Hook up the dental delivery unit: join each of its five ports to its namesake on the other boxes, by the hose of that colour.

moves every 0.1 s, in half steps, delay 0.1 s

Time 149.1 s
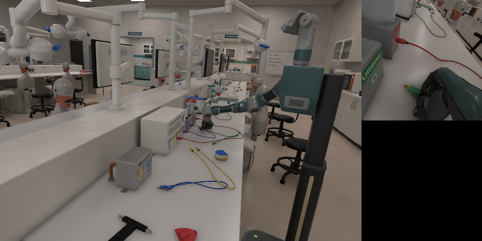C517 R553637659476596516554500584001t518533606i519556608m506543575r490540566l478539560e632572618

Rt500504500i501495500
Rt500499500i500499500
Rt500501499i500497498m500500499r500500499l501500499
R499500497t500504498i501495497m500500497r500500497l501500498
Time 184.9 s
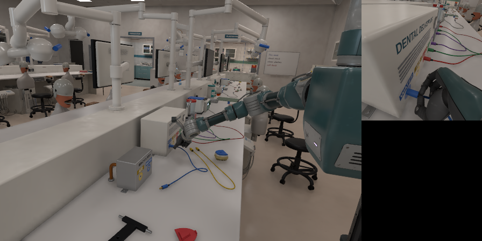C517 R502625536450586514527500596000t519535607i521553609m506545564r490543557l478541551e593547491

R506492495t499492501i498514499m500499507r500498508l500498505
R513488495t499492502i498513501m500500506l500499503
R515478493t499496500i498506500m500500505r500499503l500500502
R516464484500496500500r500500502
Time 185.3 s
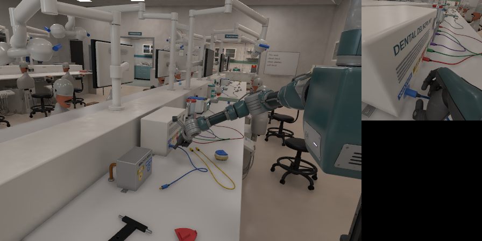C517 R504623535450586514527500596013t517527608i518567608m506543572r490541564l478539557e595546492

R514456469500492500500r500500502
R513458446501484498500r500500501l500500502
R507466420499476497500
R502476402499468494500l501500501e526476508
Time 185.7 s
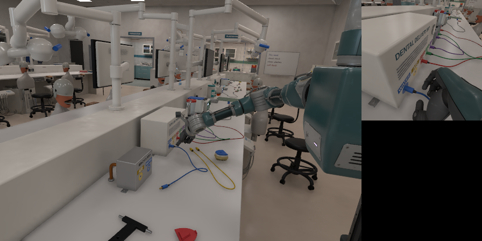C517 R506614522450586507514500599013t517527607i517567608m506543574r490540566l478539560e602541494

R498484394499466494500
R497490391499464497500
R498496390499464497500
R500496391501464496500
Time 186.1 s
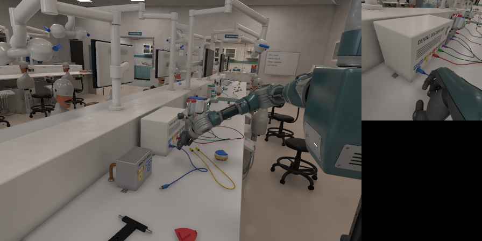C517 R505613503452588497492500600013t517527607i517567608m506543574r490540566l479539560e605539495

R497498388501464496500
R497506391501464496500
R497516391499464497500e485508497
R498528397501464496500
